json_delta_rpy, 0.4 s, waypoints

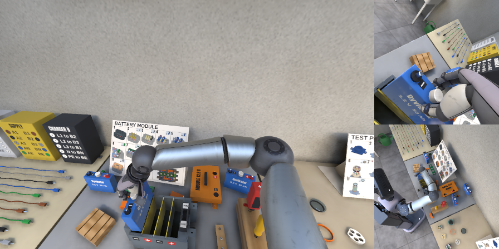R 469 50 202, 2 -17 -99, 43 89 -14, 30, tips 12 17 105, 21 60 106, 5 60 105, -9 36 47. Base. Head -18 32. Camera 138 -28 667, 81 -26 -53, -30 -95 0

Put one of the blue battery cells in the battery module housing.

{"arm": {"position": {"x": -3.6, "y": 1.4, "z": -4.0}, "rotation": {"roll": 0.3, "pitch": 1.0, "yaw": -0.5}, "grip": 0.19, "thumb": {"thumb_x": 4.1, "thumb_y": 35.2, "thumb_z": -14.0}, "index": {"index_x": -2.9, "index_y": -20.0, "index_z": -6.2}, "middle": {"middle_x": -0.8, "middle_y": -17.2, "middle_z": -7.0}, "ring": {"ring_x": 0.0, "ring_y": 0.0, "ring_z": -0.1}}, "base": {"forward": -0.1, "left": 0.2, "turn_left": 0.0}}
